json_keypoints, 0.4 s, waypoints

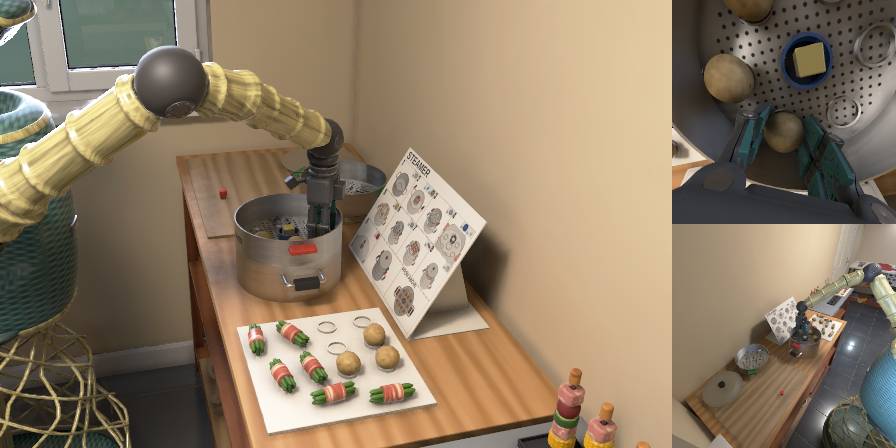R 755 -16 129, 0 0 -100, 34 94 0, 45. Base. Camera 598 -1535 927, 11 88 -45, 99 -11 3
{"arm": {"points": [754.7, -16.5, 248.6, 743.6, -46.7, 128.5, 765.6, 14.8, 128.7]}, "base": [0.0, 0.0, 0.000]}

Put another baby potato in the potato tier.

{"arm": {"points": [754.0, -16.7, 247.6, 740.5, -54.2, 127.4, 767.6, 21.7, 127.7]}}
